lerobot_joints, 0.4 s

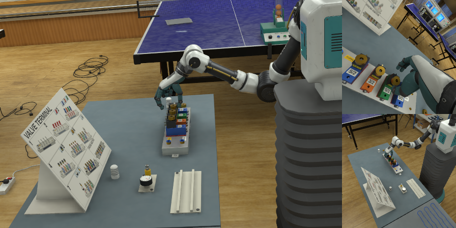R joints 21 19 101 18 -82 3, 536 -330 110, 1 0 -100, 100 0 1, 53, tips 13 12 124, 24 79 125, 7 80 126, -10 40 66, -22 39 59. Torso joints 372. Base. Camera 369 1517 795, 8 -93 -36, -99 -6 -9
{"j1.pos": 20.6, "j2.pos": 19.1, "j3.pos": 101.3, "j4.pos": 18.2, "j5.pos": -82.2, "j6.pos": 3.4, "grip.pos": 55, "thumb_x.pos": 13.4, "thumb_y.pos": 11.7, "thumb_z.pos": 124.2, "index_x.pos": 23.8, "index_y.pos": 79.3, "index_z.pos": 125.4, "middle_x.pos": 6.7, "middle_y.pos": 79.7, "middle_z.pos": 125.8, "ring_x.pos": -10.0, "ring_y.pos": 40.5, "ring_z.pos": 65.7, "little_x.pos": -21.7, "little_y.pos": 38.8, "little_z.pos": 59.4, "t1.pos": 371.8, "forward.pos": 0.0, "left.pos": 0.0, "turn_left.pos": 0.0}

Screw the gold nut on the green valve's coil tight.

{"j1.pos": 18.2, "j2.pos": 20.7, "j3.pos": 104.3, "j4.pos": 19.5, "j5.pos": -82.7, "j6.pos": 5.2, "grip.pos": 53, "thumb_x.pos": 15.3, "thumb_y.pos": 13.6, "thumb_z.pos": 124.8, "index_x.pos": 23.9, "index_y.pos": 79.7, "index_z.pos": 125.2, "middle_x.pos": 6.7, "middle_y.pos": 79.6, "middle_z.pos": 125.8, "ring_x.pos": -10.0, "ring_y.pos": 40.5, "ring_z.pos": 65.9, "little_x.pos": -21.1, "little_y.pos": 38.9, "little_z.pos": 59.0, "t1.pos": 371.8, "forward.pos": -0.3, "left.pos": 0.3, "turn_left.pos": 0.0}
